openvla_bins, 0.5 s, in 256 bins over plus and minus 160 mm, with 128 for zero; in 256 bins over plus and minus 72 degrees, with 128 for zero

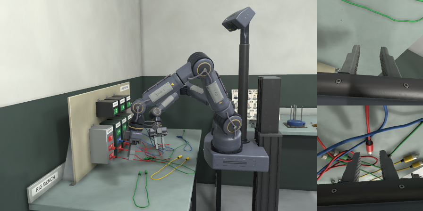R 9 257 1634, 14 93 -34, 97 -6 24, 32. L -125 223 1174, -19 98 12, 23 16 -96, 34. Base. Camera 574, -2 -99 -16

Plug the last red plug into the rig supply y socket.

131 155 120 128 129 128 60 128 128 128 128 128 128 79 128 128 128
